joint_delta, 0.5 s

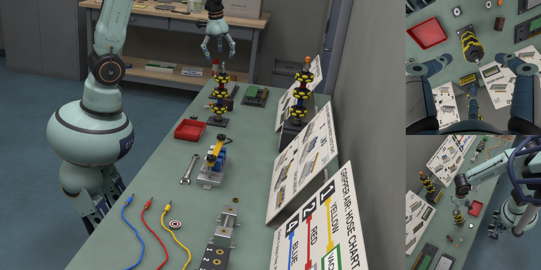R joints -38 -1 106 -5 57 2, 354 263 309, 16 13 -98, 77 60 21, 88, tips 0 -51 146, 46 26 147, -45 26 146. Torso joints 280. Base. Camera 634 -1489 755, -16 89 -42, 97 21 8

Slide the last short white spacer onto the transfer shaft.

R500500500500500500554t500471501i526515500m475515500 B500500500
